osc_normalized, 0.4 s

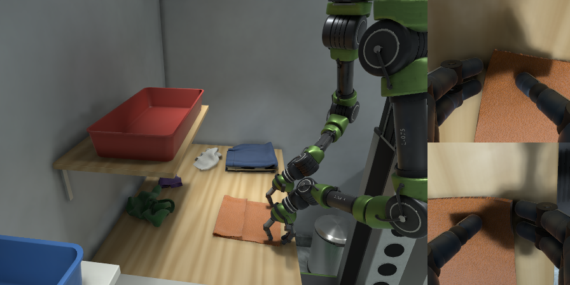R 253 -111 19, 9 0 -100, -99 8 -9, 32, tips 0 -25 146, 12 24 146, -12 24 146. L 268 86 19, 9 1 -100, 100 3 9, 31, tips 0 25 146, 12 -23 147, -12 -24 146. Base. Camera 390 936 806, 13 -89 -43, -99 -14 0

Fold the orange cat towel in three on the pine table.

[-0.002, 0.000, -0.015, 0.000, 0.000, 0.000, 0.50, 0.000, 0.006, 0.000, 0.000, -0.001, 0.008, 0.000, 0.000, 0.000, -0.001, 0.000, -0.003, 0.000, 0.000, 0.000, 0.49, 0.000, 0.000, 0.000, 0.000, -0.008, 0.003, 0.000, 0.000, 0.000, 0.000, 0.000, 0.000]
